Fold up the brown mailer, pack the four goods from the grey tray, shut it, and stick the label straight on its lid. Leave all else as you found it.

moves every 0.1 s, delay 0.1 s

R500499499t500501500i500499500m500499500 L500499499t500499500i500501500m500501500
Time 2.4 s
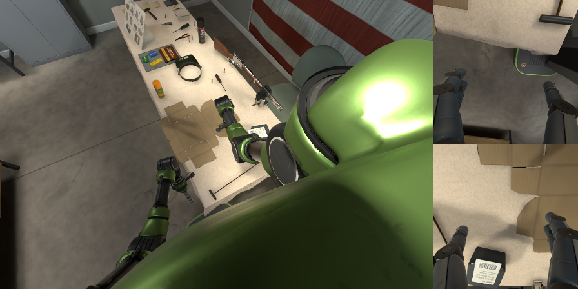C564 R518732379500600500444500583126t500425646i512574647m488574647e529645316 L455737297500600500556500417126t500575645i512426647m488426647e447654229 E466564

R490495503502495503500t500509500i500491500m500491500 L488496507505503500500t500491500i500509500m500509500
R475488511505486507500t500512500i500488500m500488500 L470491519514506500500t500488500i500512500m500512500
R463482516508479510500t500511500i500489500m500489500 L454486528521510501500t500489500i500511500m500511500
R457480518510475511500t500510499i500490499m500490499 L447484531523513502500t500489500i500511500m500511500
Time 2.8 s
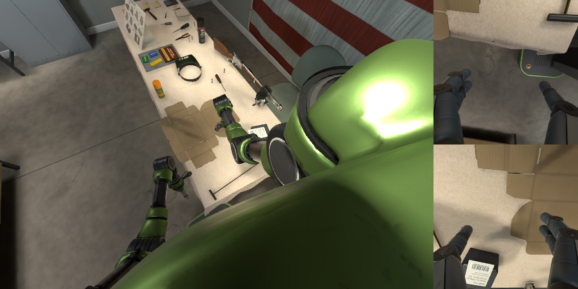C564 R515730381496600502440497580115t500433646i512566647m488566647e528645315 L452736300500600506553505415116t500568646i512434647m488434647e446654229 E466564

R455479518512474512500t500511500i500489500m500489500 L444481533524515505500t500489500i500511500m500511500
R453479518513472512500t500511500i500489500m500489500 L442479534524517507500t500489500i500511500m500511500
R452477519515471512500t500512500i500488500m500488500 L439476534524519510500t500489500i500511500m500511500
R451476519517469511500t500511500i500489500m500489500 L438474534524522513500t500489500i500511500m500511500
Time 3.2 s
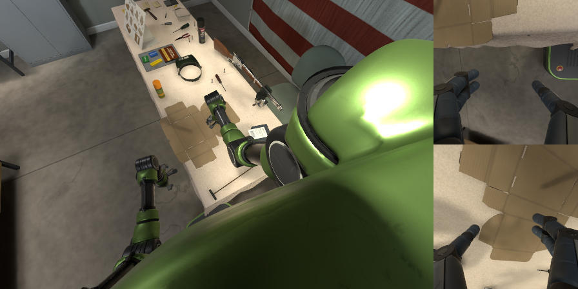C564 R497723389479597512418476552086t500447646i512551647m488551647e525646313 L431729314500593536535534413087t500553646i512449647m488449647e445654226 E466564

R450475518518468511500t500511500i500489500m500489500 L436471534523524517500t500489500i500511500m500511500
R450473517519468510500t500504500i500497500m500497500 L435469533521526520500t500498500i500502500m500502500
R450472516520468509500t500513498i500490499m500490499 L435467532518528524500t500488498i500510499m500510499
R450472516522468507500t500503500i500498500m500498500 L435466531516529526500t500498500i500502500m500502500
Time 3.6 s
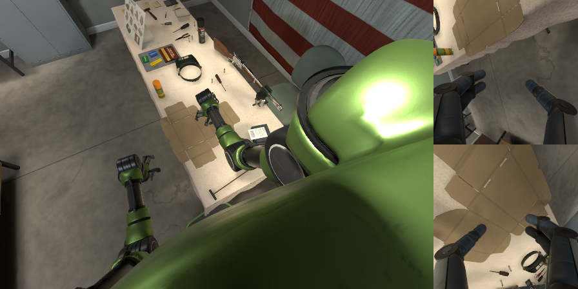C564 R480714396461590520410458512066t500458646i512541647m488541647e523647309 L409719326498580560501560420068t500543646i512458647m488458647e442654227 E466564

R452472515522469506500t500513498i500489499m500489499 L437465530513530528500t500487498i500511499m500511499
R453471514523470505500t500497500i500501500m500501500 L438464529510530530500t500501500i500500501m500500501
R455471512523471504500t500497500 L441465527506529532500t500502500i500499500m500499500
R458471510523473503500t500494501 L444465525503528532500
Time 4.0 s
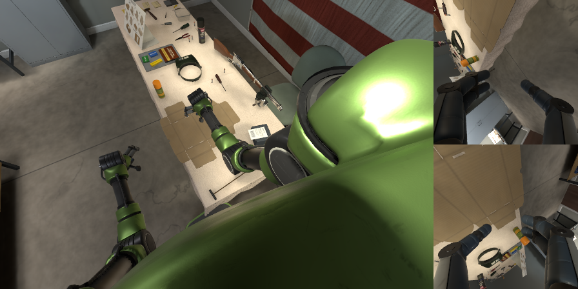C564 R463704402446581525417455467052t500465645i512535646m488535646e521647307 L387707337498570572455564437054t500535645i512464647m488464647e438653231 E466564

R461473509522475503500 L449467522501526531500
R465474508521478502500 L452468520499524530500
R471478506518483502500 L461473516498519526500
R480484503513488501500 L473480511497513520500
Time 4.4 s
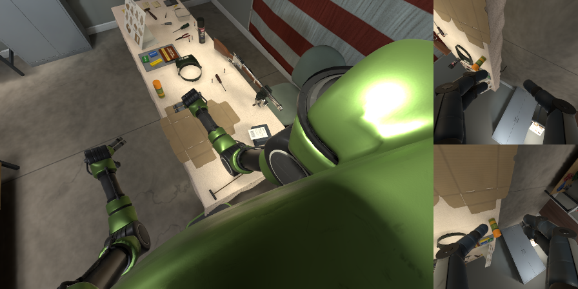C564 R449695405437573527433466434059t500461645i512538646m488538646e520648306 L369696345496568573419541458060t500539645i512462647m488462647e433651237 E466564

R489491501508493501500 L485488506498507512500
L494494503499503506500
hold
hold
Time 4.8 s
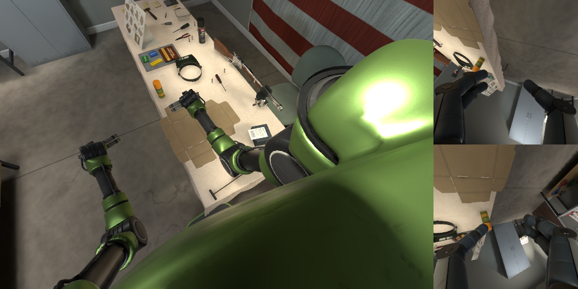C564 R445692406434569528439472426060t500461645i512538646m488538646e519648305 L364692348494569572411528465060t500539645i512462647m488462647e430649240 E466564

hold
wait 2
R501498499 L501499498
hold
hold
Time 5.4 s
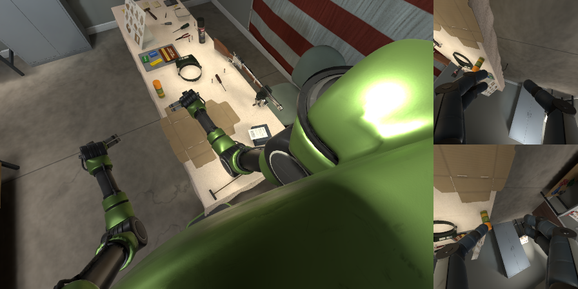C564 R445692406434569528439472426060t500461645i512538646m488538646e519648305 L364692348493569572411528465060t500539645i512462647m488462647e430649240 E466564

hold
hold
B500504497
B500513489
R500499498 B500526479
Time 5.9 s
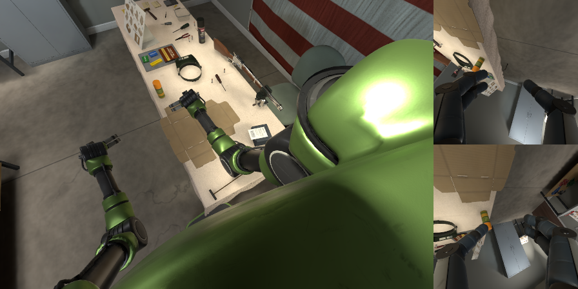C564 R445692406434569528439472426060t500461645i512538646m488538646e519648305 L364692347493569572411528465060t500539645i512462647m488462647e430649240 E466564

B501538469
B502548461
B502555455
B502559452
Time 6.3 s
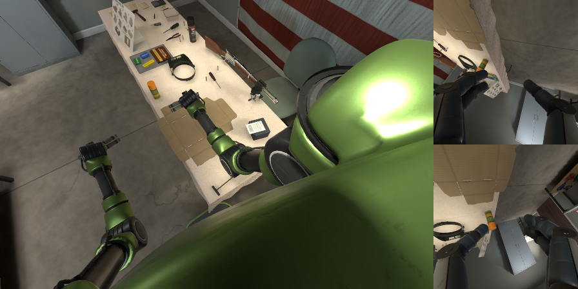C564 R444692405433569528439472426060t500461645i512538646m488538646e518648304 L363692347493569572410528465060t500539645i512462647m488462647e429649239 E466564

B503559451
B503556453
L502499501 B502551458
B502542465
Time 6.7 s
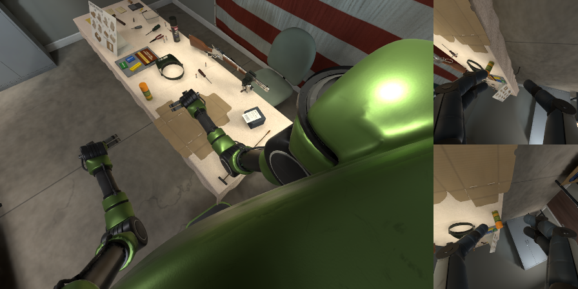C564 R445692407434569529439472426060t500461645i512538646m488538646e520648306 L364692348493569572411528465060t500539645i512462647m488462647e431649241 E466564

B501531474
B500519484
B500508493
B501504496
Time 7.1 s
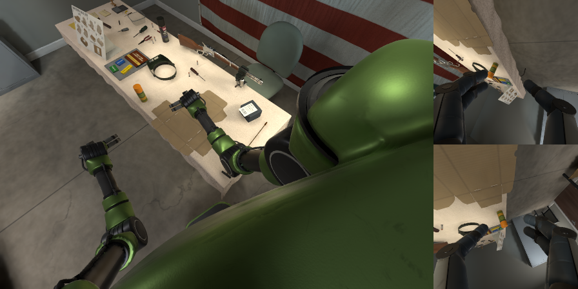C564 R446692407434569529439472426060t500461645i512538646m488538646e521648306 L365692348494569572411528465060t500539645i512462647m488462647e432649241 E466564

B503507493
B505514486
B507520481
B508526476
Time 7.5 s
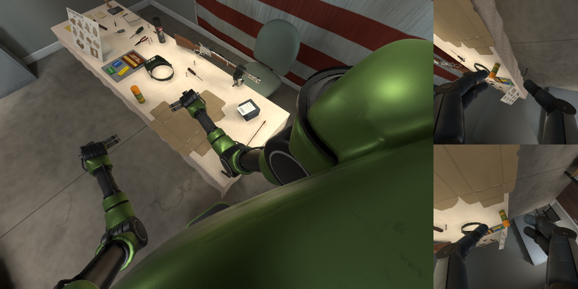C564 R444692406433569528439472426060t500461645i512538646m488538646e517648304 L363692347493569572410527465060t500539645i512462647m488462647e428649239 E466564

B510530471
B512535465
B514539460
B515543456
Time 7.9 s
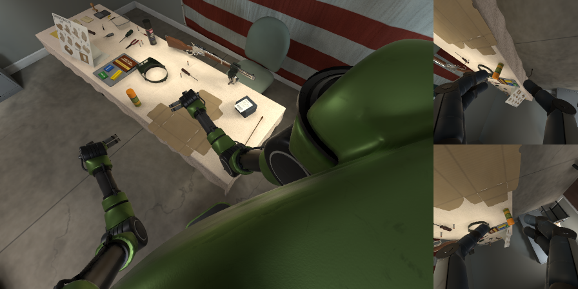C564 R445692406434569529439472426060t500461645i512538646m488538646e519648305 L364692348493569572411528465060t500539645i512462647m488462647e430649241 E466564

B517547452
B519552448
B521555445
B522558442
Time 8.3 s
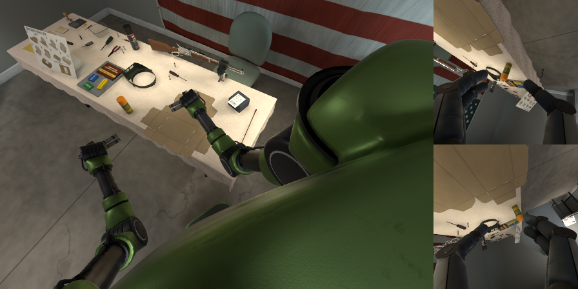C564 R444692406433569528439472426060t500461645i512538646m488538646e518648305 L363692347493569572410528465060t500539645i512462647m488462647e429649240 E466564

B523561439
B524563436
B525565434
B525567432
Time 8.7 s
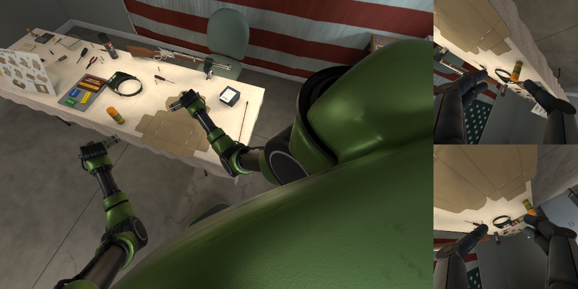C564 R445692406434569528439472426060t500461645i512538646m488538646e519648305 L364692348493569572411528465060t500539645i512462647m488462647e430649241 E466564

B526568431
B527569430
B527569430
B527569429
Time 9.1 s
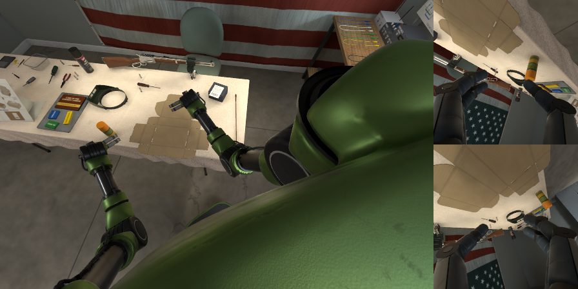C564 R445692406434569529439472426060t500461645i512538646m488538646e519648306 L363692348493569572411528465060t500539645i512462647m488462647e430649241 E466564

B527569430
B526569431
B525567432
B525565433
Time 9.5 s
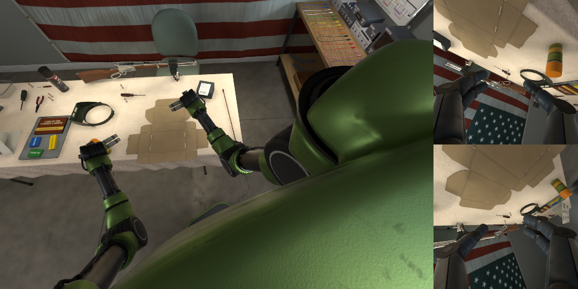C564 R445692406434569528439472426060t500461645i512538646m488538646e519648305 L364692348493569572411528465060t500539645i512462647m488462647e430649241 E466564

B525563436
B523561439
B522559441
B520556444
